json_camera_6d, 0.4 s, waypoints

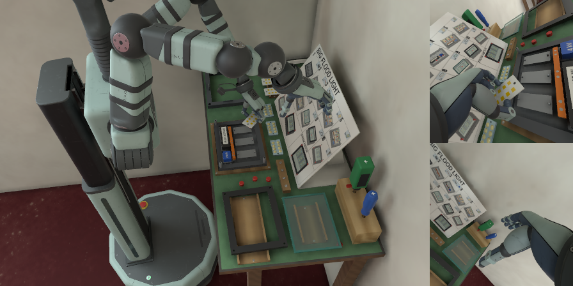R 209 -78 882, 8 63 77, 98 -19 6, 81, tips 13 -10 103, 18 89 104, 3 90 105, -11 90 102. L 139 -85 1378, 0 73 68, -76 -44 47, 23, tips 13 -15 90, 14 -63 92, 5 -37 53, -9 -36 48. Base. Camera 1869, -8 -63 -77
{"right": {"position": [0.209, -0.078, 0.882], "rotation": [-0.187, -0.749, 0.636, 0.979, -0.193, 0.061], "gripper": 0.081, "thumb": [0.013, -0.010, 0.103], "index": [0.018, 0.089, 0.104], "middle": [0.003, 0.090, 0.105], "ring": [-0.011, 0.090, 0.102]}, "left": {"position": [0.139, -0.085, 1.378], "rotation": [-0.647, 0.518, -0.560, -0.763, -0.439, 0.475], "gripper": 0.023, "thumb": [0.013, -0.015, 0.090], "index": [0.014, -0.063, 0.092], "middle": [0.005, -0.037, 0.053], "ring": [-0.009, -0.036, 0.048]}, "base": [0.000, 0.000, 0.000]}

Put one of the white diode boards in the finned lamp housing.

{"right": {"position": [0.209, -0.078, 0.882], "rotation": [-0.187, -0.749, 0.636, 0.979, -0.193, 0.061], "gripper": 0.081, "thumb": [0.013, -0.010, 0.103], "index": [0.018, 0.089, 0.104], "middle": [0.003, 0.090, 0.105], "ring": [-0.011, 0.090, 0.102]}, "left": {"position": [0.120, -0.009, 1.340], "rotation": [-0.944, 0.193, -0.268, -0.325, -0.693, 0.644], "gripper": 0.008, "thumb": [0.013, -0.019, 0.089], "index": [0.014, -0.059, 0.090], "middle": [0.005, -0.037, 0.053], "ring": [-0.008, -0.036, 0.048]}, "base": [0.000, 0.000, 0.000]}
